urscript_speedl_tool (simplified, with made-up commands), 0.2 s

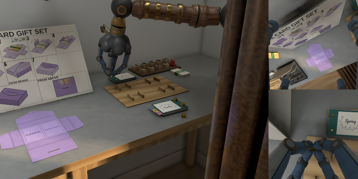R -102 389 1085, -20 96 19, 96 23 -15, 10, tips 0 -14 179, 15 0 178, 0 15 179, -15 0 179. L -362 64 975, 0 100 5, 67 -3 74, 195, tips 0 110 179, 110 0 179, 0 -110 179, -110 0 179. Camera 470, 0 40 92, 100 0 0

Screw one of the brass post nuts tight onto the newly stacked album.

right: speedl(in_tool([0.188, -0.040, 0.042, -0.56, -0.29, 0.36]), a=5)
right: rq_move(255)
right: set_thumb([0.000, 0.000, 0.000])
right: set_index([0.000, 0.000, 0.000])
right: set_middle([0.000, 0.000, 0.000])
right: set_ring([0.000, 0.000, 0.000])
left: speedl(in_tool([0.001, 0.000, 0.001, 0.00, 0.00, 0.00]), a=5)
left: rq_move(0)
left: set_thumb([0.000, 0.000, 0.000])
left: set_index([0.000, 0.000, 0.000])
left: set_middle([0.000, 0.000, 0.000])
left: set_ring([0.000, 0.000, 0.000])
